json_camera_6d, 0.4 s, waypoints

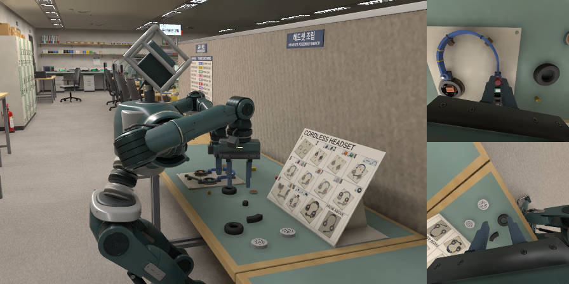R 71 113 1089, 0 98 21, -100 -1 4, 39. L 22 124 1658, 0 98 20, 11 20 -97, 14. Base. Camera 517, 0 -98 -21
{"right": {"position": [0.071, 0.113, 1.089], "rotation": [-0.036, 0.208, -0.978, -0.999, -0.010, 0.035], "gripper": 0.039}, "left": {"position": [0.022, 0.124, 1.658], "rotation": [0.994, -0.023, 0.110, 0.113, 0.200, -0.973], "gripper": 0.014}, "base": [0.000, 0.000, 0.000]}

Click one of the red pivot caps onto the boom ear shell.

{"right": {"position": [0.070, 0.113, 1.089], "rotation": [-0.036, 0.208, -0.978, -0.999, -0.010, 0.035], "gripper": 0.039}, "left": {"position": [0.022, 0.134, 1.660], "rotation": [0.995, -0.020, 0.098, 0.100, 0.197, -0.975], "gripper": 0.007}, "base": [0.000, -0.001, 0.000]}
